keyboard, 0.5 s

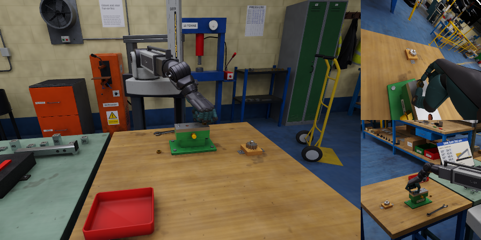R 89 299 724, -1 100 1, 77 2 -64, 5, tips 17 29 104, 18 64 104, 7 32 72, -8 28 67, -17 31 58. Base. Camera 394, -1 36 93, 100 2 0

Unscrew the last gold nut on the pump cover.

> a2 f1 w2 e55 middle -1 1 5 ring -1 1 3 little -1 -1 6
